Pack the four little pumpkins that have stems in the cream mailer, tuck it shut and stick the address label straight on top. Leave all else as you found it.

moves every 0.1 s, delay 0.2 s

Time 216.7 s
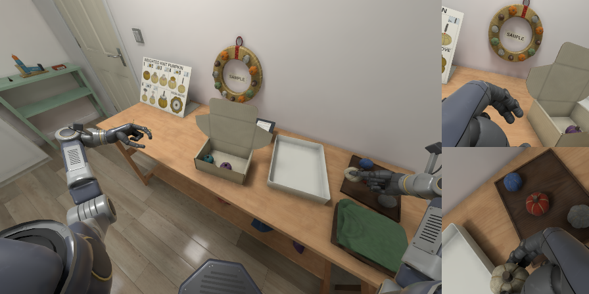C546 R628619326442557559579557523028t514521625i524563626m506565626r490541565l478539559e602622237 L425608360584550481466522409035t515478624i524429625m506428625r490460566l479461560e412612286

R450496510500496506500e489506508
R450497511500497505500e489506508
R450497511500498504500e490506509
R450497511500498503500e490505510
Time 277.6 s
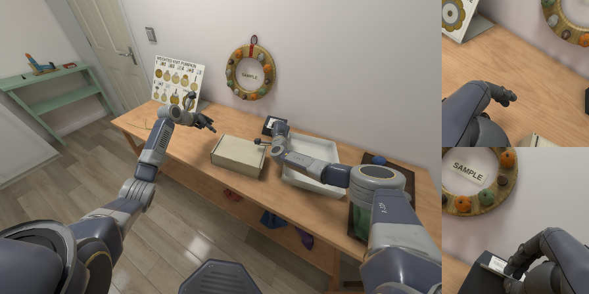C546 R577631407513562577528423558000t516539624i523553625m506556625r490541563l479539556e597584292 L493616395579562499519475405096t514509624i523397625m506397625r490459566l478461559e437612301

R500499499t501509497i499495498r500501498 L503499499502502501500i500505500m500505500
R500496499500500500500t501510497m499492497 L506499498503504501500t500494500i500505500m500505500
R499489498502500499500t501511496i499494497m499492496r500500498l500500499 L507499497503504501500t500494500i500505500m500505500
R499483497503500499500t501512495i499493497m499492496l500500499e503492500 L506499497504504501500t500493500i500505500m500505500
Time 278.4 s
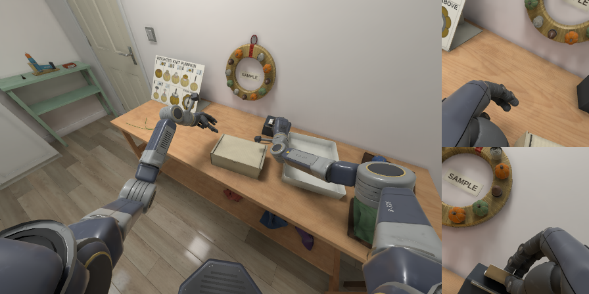C546 R576622406514558580526420554000t516541623i523552624m506552624r490542558l478541553e599581291 L497616393577564497511483402074t515497624i523408625m506407625r490459566l478461559e438612300

R491465487504500498500t502517493i498491496m500492496r500501499e510485495 L509499497505506502500t500495500i500505500m500505500
R485468483504499498500e508487496 L509499497505506501500t500495500i500505500m500505500
R475478477e504493498 L508498497506506501500t500495500i500505500m500505500
R465488472502499499500e498499502 L508499497506506502500i500505500m500505500
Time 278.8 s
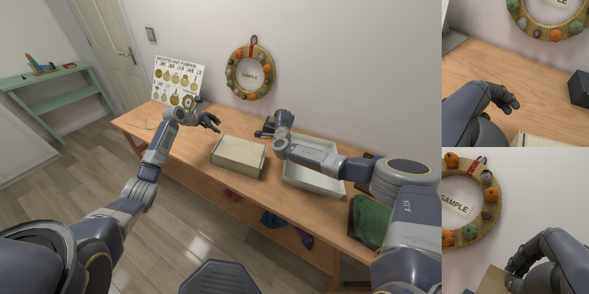C546 R573608402515553583524416549000t516542623i523552625m506552624r490543557l478542552e603575289 L500616393575566495502490400061t515490624i523414625m506413625r490459566l478461559e439612300

R460496468e494505504 L509499497505506502500t500496500i500505500m500505500
R458500467501499500500e490507507 L509499497505506501500t500497500i500505500m500505500
R457501467501499500500e487508509 L508499497505506501500t500496500i500505500m500505500
R457501468501499499500e484510510 L508499497505506502500t500497500i500505500m500505500
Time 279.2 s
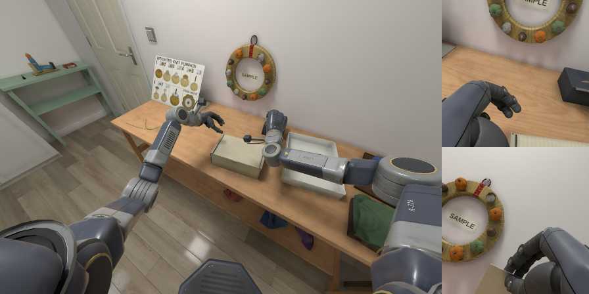C546 R558603390515551585522415547000t516542623i523552625m506552624r490543557l478542552e604573289 L504616392573568493492498400050t515485624i523420625m506419625r490459566l478461559e440612301

R457501468501498500500e481510511 L508498498505506502500t500497500i500505500m500505500
R458502467501498500500e479511511 L509499497505506501500t500497500i500505500m500505500
R461503469501499499500e477512511 L509499497506506501500t500496500i501505500m500505500
R465505472501499499500e476513510 L509498497506506502500i501505500m500505500
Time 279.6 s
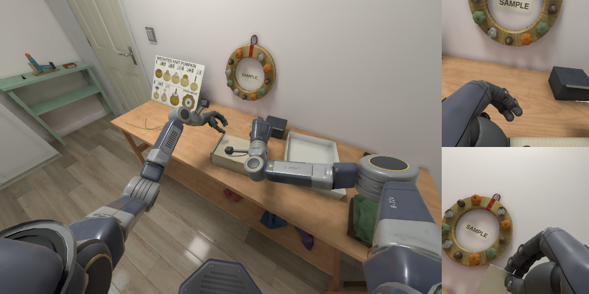C546 R539604376513550586521414547000t516542623i523552625m506552624r490543557l478542552e598577293 L508615391570571492483506402040t515481624i523427625m506426625r490459566l478461559e441612302

R475513480502499499500e479514507 L509498497505506502500t500496500i500505500m500505500
R486521486503500499500e484516503 L508499497505506502500t500496500i500505500m500505500
R493522489e489516500 L509499497505506502500t500496500i500505500m500505500
R495519490501500500500e492511500 L509498497505506501500t500496500i500505500m500505500
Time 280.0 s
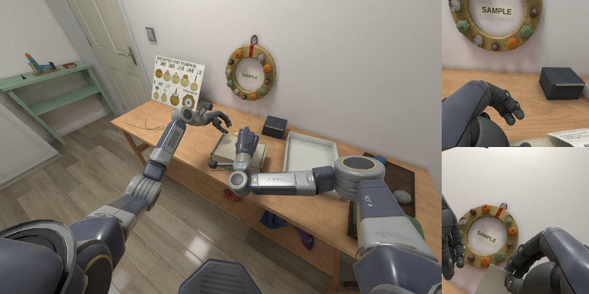C546 R526608366513547587519413545000t516542623i523552625m506552624r490543557l478542552e589582297 L512615390568573491474513404030t515477624i524433625m506432625r490459566l478461559e442611302

R496516490e494510499 L508498497505505501500t500496500i500505500m500505500
R496515489499500500500 L506499497504505501500t500496500i500505500m500505500
R497513490498500501500 L506499497503505501500t500496500i500505500m500505500
R498512493498500501500 L506499498503504501500t500496500i500505500m500505500
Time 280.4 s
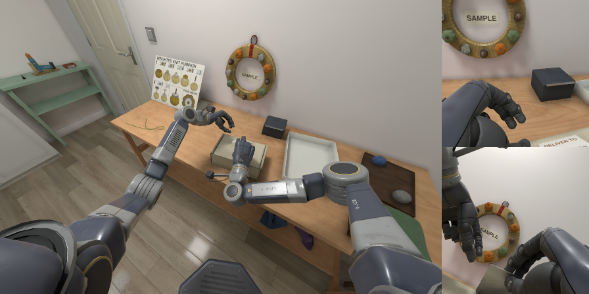C546 R524616362513546588519412544000t516542623i523552625m506552624r490543557l478542552e585588297 L515615389565575491466519408019t515472624i524439625m506438625r490459566l478461559e443610303

R499507496 Lt499496500i500506500m500505500
Lt499496500i500506500m500505500
L500499498501500500500t500495500i500505500m500505500
Lt500495500m500504500
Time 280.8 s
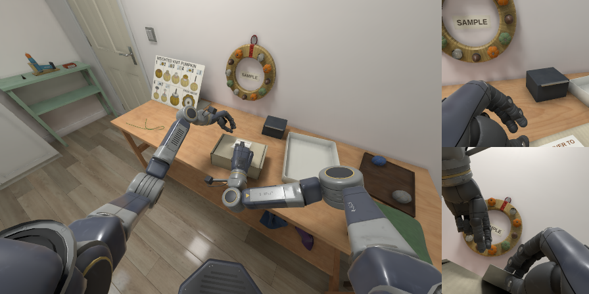C546 R523621359513548587519413545000t516542623i523552625m506552624r490543557l478542552e583591296 L517615389564576491461522411008t515468624i524445626m506445625r490459566l478461559e444610304

Lt500495500
L501500498t500495500
R500500499 L506502494t500495500
L512504489t500497499i499502499m500502499
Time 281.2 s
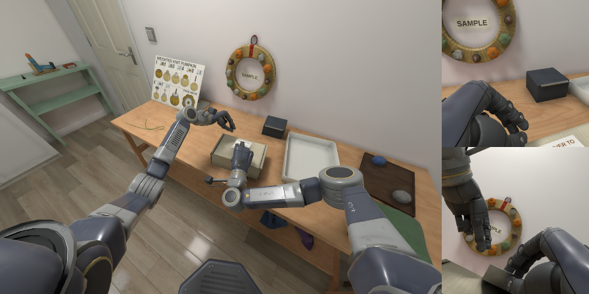C546 R523621359513548587519413546000t516542623i523552625m506552624r490543557l478542552e584591296 L517615389564576491461522411000t515462624i524449626m506449625r490459566l478461559e444610303

L519507483t501487495i498507497m499507496r500500499l501500499
L525509478t503475488i496512494m499512493r500500497l501500497
L525511478t502482493i498508497m499508496
L522511481t501493498i499504499m500503499r500500497l501500497
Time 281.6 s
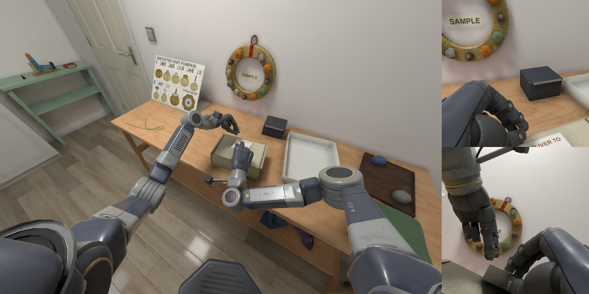C546 R523621359513548587519413546000t516542623i523552625m506552624r490543557l478542552e583592296 L523618384564576491461522411000t515458624i524451625m506451624r490459565l479461559e445613301

L514512487t501500500i500501500m501500500r500500497l501500498
L507513493l500500498
L502514496i500501499r500499498l500499498
R500499499 L500512498t500498499l500499499
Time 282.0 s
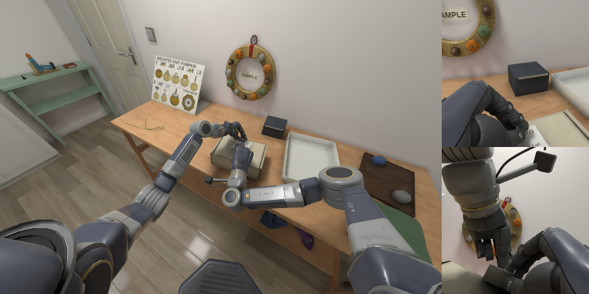C546 R523621359513548587520413546000t516542623i523552625m506552624r490543557l478542552e583592296 L531623377564576491461523411000t515458624i524450626m506450625r490460561l479461555e448618297

L500508499l500499500
L500506499499499501500
Lm499500501r499500501l500500501
hold
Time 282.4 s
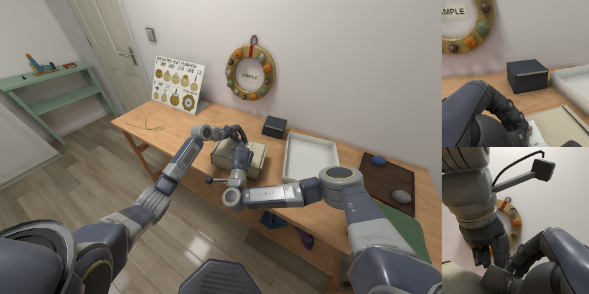C546 R523621360513548587520413545000t516541623i523552625m506552624r490543557l478542552e584592296 L532626377564576492461523411000t515459624i524450625m506451624r490459560l479460554e448619296

Rt501513495i498492497m500495498r500500499
R500500499t500504498i499497499m500498499 L499507499
Rt500499500i500501500m500501500r500500501 Li499502500
R500501499t500498500i500502500m500502500r500500501
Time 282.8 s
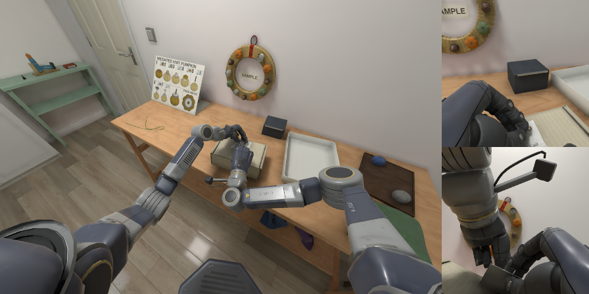C546 R523621360513548587520413545000t516541623i523552625m506552625r490543556l478542551e583592296 L532626377564576492462523410000t515459624i524450625m505451624r490459561l478460555e448619296

Rt500497500i500504500m500504500
R500500500t500496500i500505500m500505500 Li499502499
R500499500499500500500t500493500i501506500m500506500r500498503l501498502
R500499499498500501500t499493501i501505501m500505501r500499504l500499503
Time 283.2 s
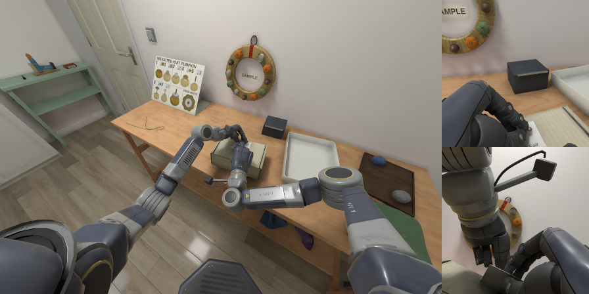C546 R523621360513548587519413545002t516538623i523555625m506555624r490543557l478542551e583592296 L532626377564576492462523410000t515459624i524450626m505451624r490459561l478460555e448619296

R499500498497500502500t499493501r500500504l501498506
R499500497496500502500t499495501r500500504
R499500497496500502500i500501500m500501500r500500503l500500503
R498501496496500501500l500500502
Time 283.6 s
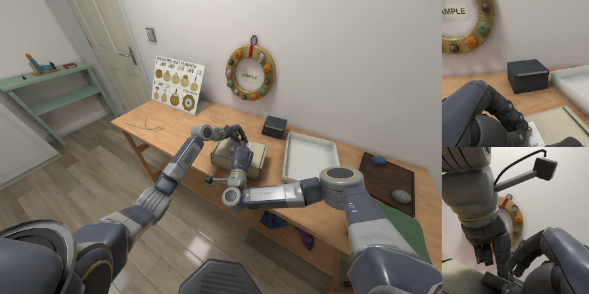C546 R523622359512551585521415548016t515530624i524561626m506561625r490542561l479540556e584592296 L532626377564576492462523410000t515459624i523450625m505451624r490459561l478460555e448619296

R498501495496499501500t499500500r500500502
R498501495495499502500t499501500
R497500495495500502500t500502500r500499501e501498501
R497501495495500502500r500499501l500500501e500498501
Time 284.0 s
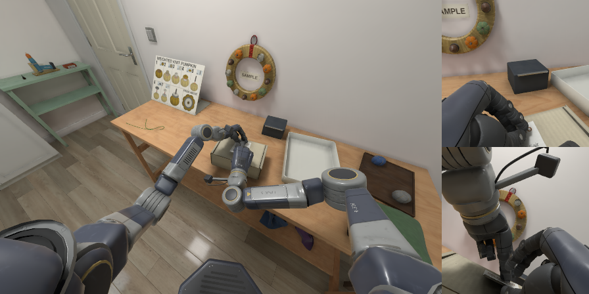C546 R522623358511557582523419554018t514528625i524561625m506561625r490542564l478539559e585592295 L532626377564576492462523410000t515459624i523450625m505452624r490459561l478460555e448619296

R497501494494500503500t501502499
R498502495495500502500t501503500
R498501495497500501500
R498500495t500501500
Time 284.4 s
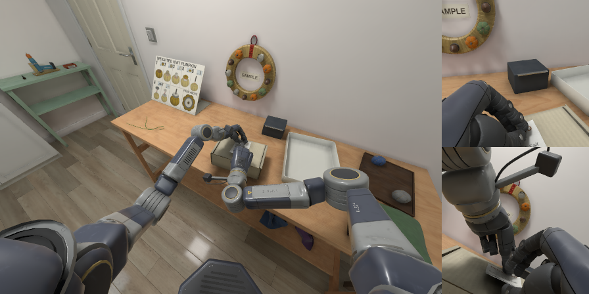C546 R521623356509564577526424560016t515531624i524561625m506561625r490541566l478539560e586592296 L532626377564576492462523410000t515459624i523450625m505451624r490459561l478460555e448619296

R498500494
hold
R499500498
hold
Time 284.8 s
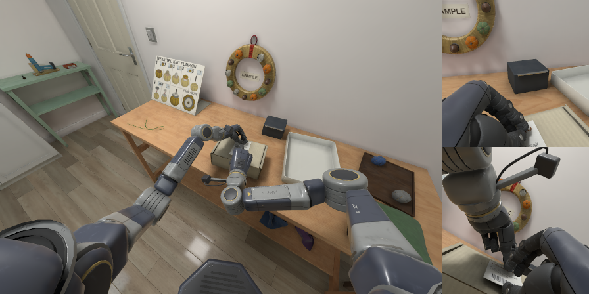C546 R521624354508565576526425561014t515532624i524561625m506561625r490541566l478539560e585593295 L532626377564576492462523410000t515459624i523450625m505452624r490459561l478460555e448619296

hold
hold
R500500500
R500501501
hold
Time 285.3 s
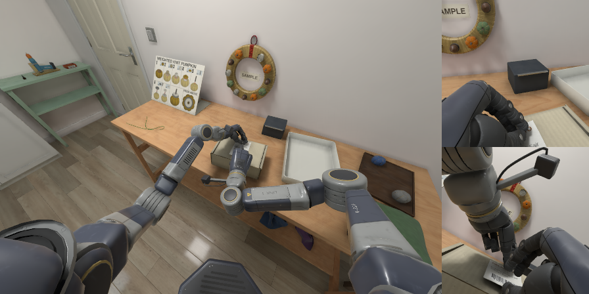C546 R520624354508565576526425561014t515532624i524561625m506561625r490541566l478539560e585593295 L532626377564576492462523410000t515459624i523450625m505452624r490459561l478460555e448619296

hold
hold
R503494496 L499501499
R506488491 L498495497
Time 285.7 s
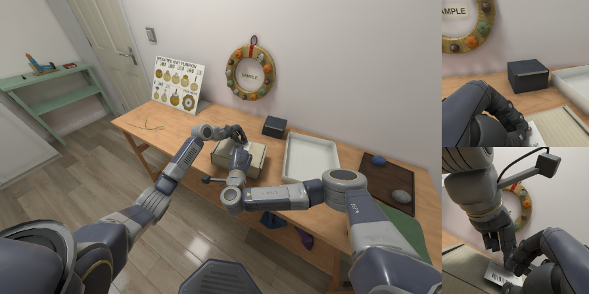C546 R520624354508565576526425561014t515532624i524561625m506561625r490541566l478539560e585593295 L532626377564576492462523410000t515459624i523450625m505452624r490459561l478460555e448619296

R510482487500501500500e511491499 L495494488
R514477483500502500500e513489498 L492496479
R521476482500504500500e516491495 L493504482
R526477483500507500500e516492495 L496509491
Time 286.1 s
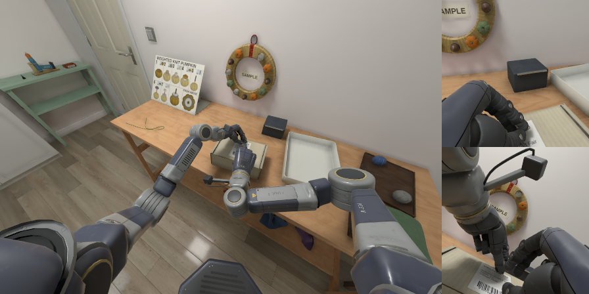C546 R523618349509565576527425561014t515532624i524561625m506561625r490541566l478539560e588591294 L530624373564577492462522410000t515459624i523450625m505451625r490459561l478460555e447620294

R529479485500508499500e515493494 L499508497m501501499
R529479487500509499500e514493494
R530480487500509499500e514493493 L501501499t501497499
R529480486501508499500e515495491 L500495496e497497504
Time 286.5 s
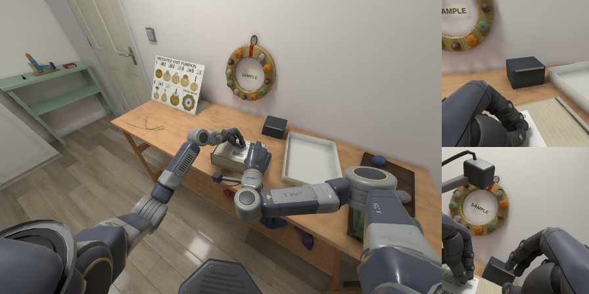C546 R535608343517565574532425558014t515532624i524561625m506561625r490541566l478539560e595587292 L528626371564576492462523410000t515459624i523450625m506450624r490459561l478460555e446623291

R527480486501508499500e515511484 L496493487
R524482487500507499500e513526477 L492495480
R518487489500506500500e508525480 L493505483
R512491493501504500500e504517487 L496510491
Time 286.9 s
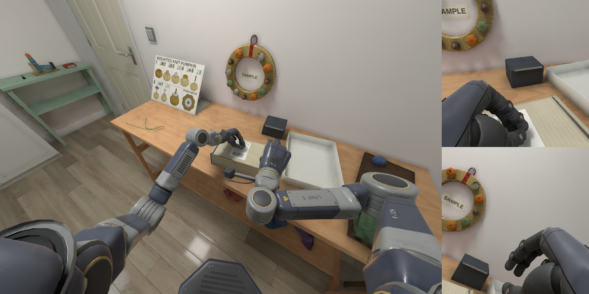C546 R548600337526565572538425554014t515532624i524561625m506561625r490541566l478539560e601587287 L527624367564577492462522410000t515459624i524450625m506450625r490459561l478460555e444623289

R506495497e502509493 L499509497
L500505499
L500500499
L499495497
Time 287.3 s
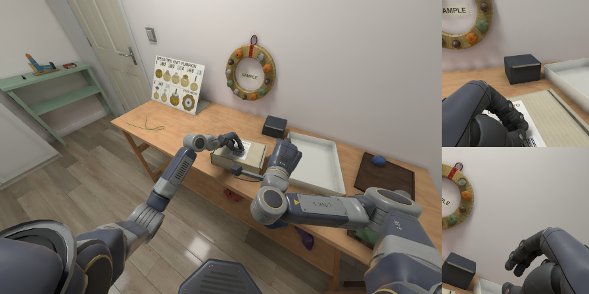C546 R553596335529564571541425552014t515532624i524561625m506561625r490541566l478539560e604595281 L526626364564576492462523410000t515459624i524450625m507450624r490459561l478460555e444626285

R499500500 L495494488
L491496480
L493504482
L497510490
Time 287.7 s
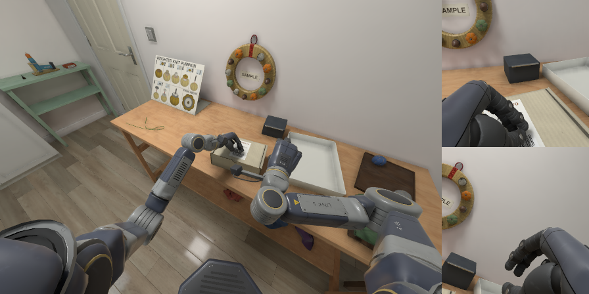C546 R553596335529564571540425552014t515532624i524561625m506561625r490541566l478539560e604595281 L524625360564577492462522410000t515459624i524450625m506450625r490459561l478460555e443627284

L499508497
L499506499
hold
L500505499
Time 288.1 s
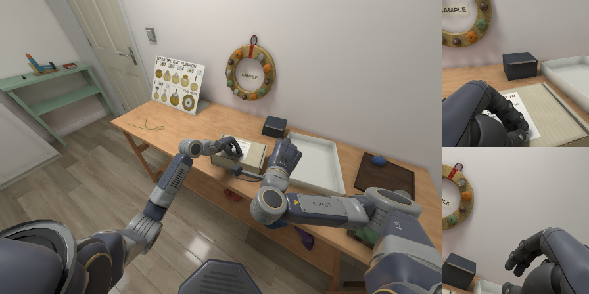C546 R553596335529564571540424552014t515532624i524561625m506561625r490541566l478539560e604595281 L523626357564576492462523410000t515459624i524450625m507450624r490459561l478460555e443630279

L500498499
L500491499
L500484499
L500483499
L500489499
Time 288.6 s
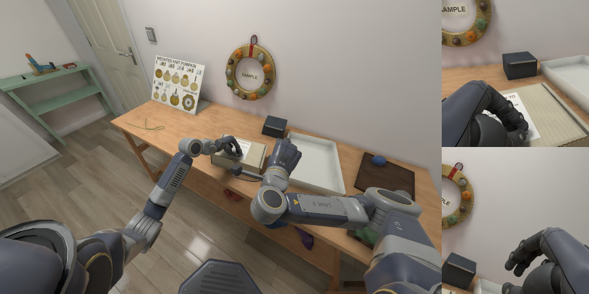C546 R553596335529564571540425552014t515532624i524561625m506561625r490541566l478539560e604595281 L523625357564577492462522410000t515459624i524450625m506450625r490459561l478460555e443629280

hold
hold
L499499499
hold
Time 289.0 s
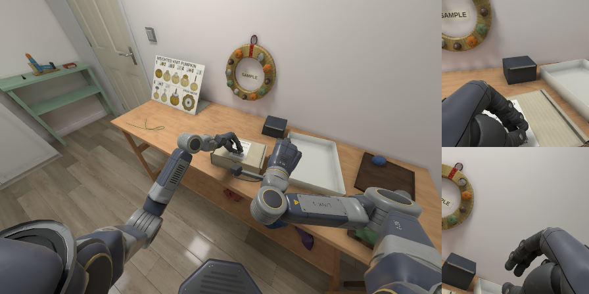C546 R553596335529564571540424552014t515532624i524561625m506561625r490541566l478539560e604595281 L523621357564577492462522410000t515459624i524450625m506450625r490459561l478460555e443628282

hold
R500499498
L499500500
R500499498
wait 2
Rt500496500i500504500m500504500e499506496 L494496501t500498500i500501500m500501500
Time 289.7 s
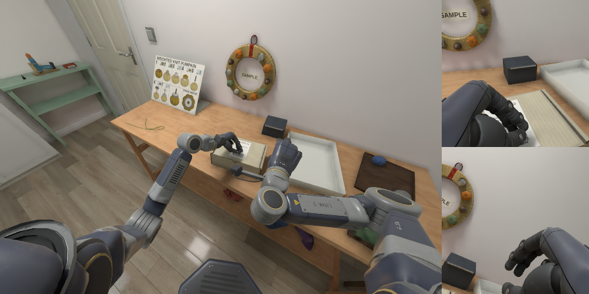C546 R553596334529564571540425552014t515532624i524561625m506561625r490541566l478539560e604595281 L523621357564577492462522410000t515459624i524450625m506450625r490459561l478460555e443628282

R501499498t500488500i500513500m500513500 L487492503t500509502i502490502m500489503r500500501l500501501
R504498497t500480500i500520500m500520500e503508491 L477487507t499531503i502469503m501467504r500501503l500500502
R506498496t500475500i500525500m500525500e503509489 L470483510t500544500i502458500m500459501r501502503l500500503
R506497496t500474500i500526500m500526500e504508489 L464480512t500537499i501463499m499464498r500501503
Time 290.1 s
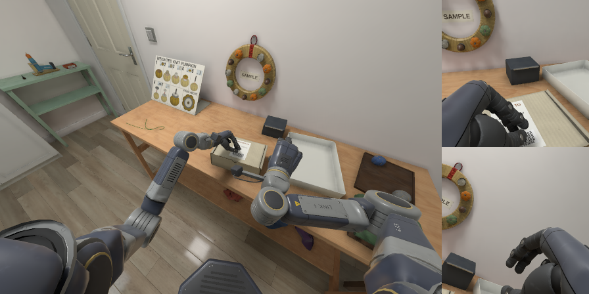C546 R553596334529564571540424552030t515525625i524570626m506570625r490541566l478539560e604596280 L519619358564577492462522410003t515463625i524446627m507444627r490459561l478460555e442628283

R506497496t500481500e504507490 L460478514i498479497r500500502
R507497496e504507489 L459478514i498489497m500491498l500500501
R507497496e504507488 L460478514i499491497m500497499r500499501
R507497496e503506488 L463479513i500492497
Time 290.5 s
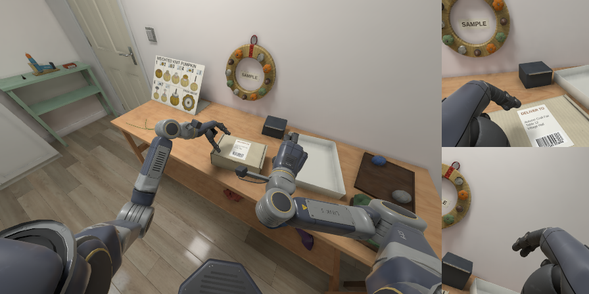C546 R556595333529564571540425552088t515496625i524599626m507598626r490541566l478539560e606600275 L503610365564577492462522410084t515505625i524410628m506403626r490460565l478460558e436624287

R506497496e503507489 L467482511i500493498r500500501l501501501
R504498497e501508491 L475486508i500495498
R503498498e499507493 L484491505i500495498
Re499504496 L492496502
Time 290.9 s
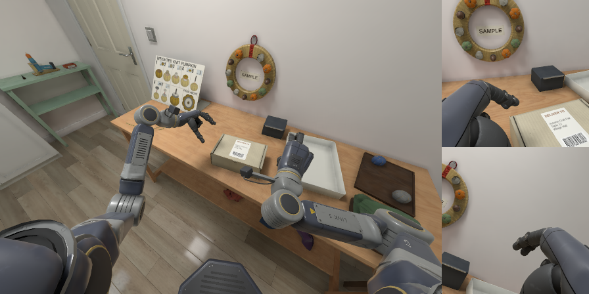C546 R559594332529564571540425552090t515494625i524599626m507599625r490541566l478539560e607603270 L488602370564577492462522410088t515506625i523406627m506401625r490460566l478460559e430618292

L498498500i501495498
hold
Li501496498
Li500496498
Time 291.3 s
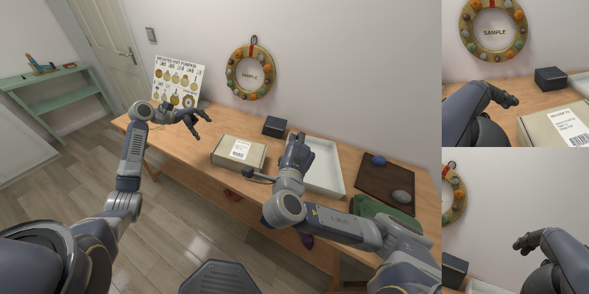C546 R560594331529564571540424552090t515494625i524599626m507599625r490541566l478539560e607605268 L485600371564577492462522410088t515506625i523405627m506401625r490460566l479461559e429616294

Li500496498
Li500496498
L501500499i500496498
Li500496498
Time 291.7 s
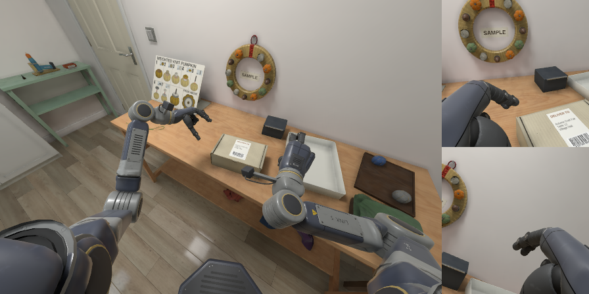C546 R560594331529564571540424552090t515494625i524599626m507599625r490541566l478539560e607605268 L485600371564577492462522410088t515506625i523405627m506401625r490460566l479461559e429616294

Li500495498
Li501495498
